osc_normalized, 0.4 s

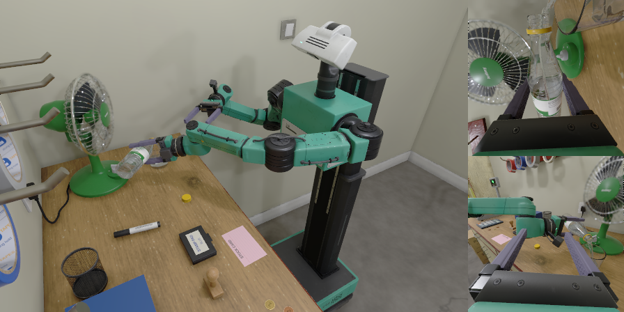R 413 -248 193, 78 62 -7, 61 -79 -13, 80. L 647 -247 125, 85 -48 -19, -13 16 -98, 57. Camera 759 661 701, -40 -72 -57, -88 48 0

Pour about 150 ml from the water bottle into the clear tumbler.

[0.000, 0.000, 0.000, 0.000, 0.000, 0.000, -1.00, 0.002, -0.003, 0.010, 0.013, -0.024, 0.001, -0.29]
